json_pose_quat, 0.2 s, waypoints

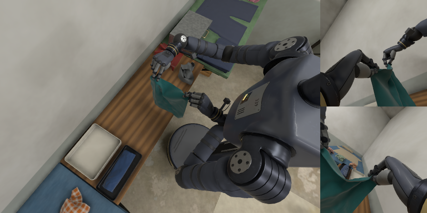R 493 0 283, 7 71 -70, 6 70 71, 0, tips 13 42 125, 25 46 124, 6 51 127, -10 43 56, -22 42 51. L 324 3 282, 94 5 -34, -34 -3 -94, 0, tips 14 -42 125, 25 -48 125, 5 -50 127, -10 -43 56, -22 -42 51. Base. Camera 308 346 876, 14 -35 -92, -85 -51 7
{"right": {"position": [0.493, 0.000, 0.283], "rotation": [0.020, 0.042, 0.922, 0.385], "gripper": 0.000, "thumb": [0.013, 0.042, 0.125], "index": [0.025, 0.046, 0.124], "middle": [0.006, 0.051, 0.127], "ring": [-0.010, 0.043, 0.056], "little": [-0.022, 0.042, 0.051]}, "left": {"position": [0.324, 0.003, 0.282], "rotation": [0.417, -0.596, 0.559, -0.397], "gripper": 0.000, "thumb": [0.014, -0.042, 0.125], "index": [0.025, -0.048, 0.125], "middle": [0.005, -0.050, 0.127], "ring": [-0.010, -0.043, 0.056], "little": [-0.022, -0.042, 0.051]}, "base": [0.000, 0.000, 0.000]}

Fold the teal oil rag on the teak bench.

{"right": {"thumb": [0.017, 0.066, 0.115], "index": [0.020, 0.038, 0.120], "middle": [0.005, 0.037, 0.119], "little": [-0.021, 0.041, 0.051]}, "left": {"thumb": [0.017, -0.067, 0.115], "index": [0.020, -0.037, 0.121], "middle": [0.005, -0.036, 0.119], "ring": [-0.011, -0.044, 0.055], "little": [-0.021, -0.041, 0.051]}}
